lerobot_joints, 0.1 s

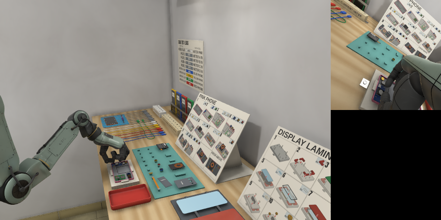R joints -64 -2 117 -30 -89 46, 357 363 32, 4 2 -100, 98 20 4, 4, tips 22 39 129, 24 73 131, 8 52 86, -13 49 76. Torso joints 635. Camera 619 -724 603, -3 96 -29, 100 1 -5
{"j1.pos": -64.2, "j2.pos": -1.7, "j3.pos": 117.4, "j4.pos": -29.9, "j5.pos": -88.9, "j6.pos": 46.0, "grip.pos": 4, "thumb_x.pos": 21.8, "thumb_y.pos": 39.4, "thumb_z.pos": 128.8, "index_x.pos": 23.7, "index_y.pos": 73.5, "index_z.pos": 130.9, "middle_x.pos": 7.9, "middle_y.pos": 52.4, "middle_z.pos": 85.5, "ring_x.pos": -13.1, "ring_y.pos": 48.8, "ring_z.pos": 76.0, "t1.pos": 635.3}

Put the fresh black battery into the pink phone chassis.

{"j1.pos": -64.0, "j2.pos": -1.5, "j3.pos": 118.5, "j4.pos": -29.8, "j5.pos": -90.0, "j6.pos": 45.2, "grip.pos": 4, "thumb_x.pos": 21.7, "thumb_y.pos": 39.7, "thumb_z.pos": 128.8, "index_x.pos": 23.2, "index_y.pos": 73.4, "index_z.pos": 130.7, "middle_x.pos": 7.9, "middle_y.pos": 51.8, "middle_z.pos": 88.8, "ring_x.pos": -13.1, "ring_y.pos": 48.6, "ring_z.pos": 79.2, "t1.pos": 635.3}
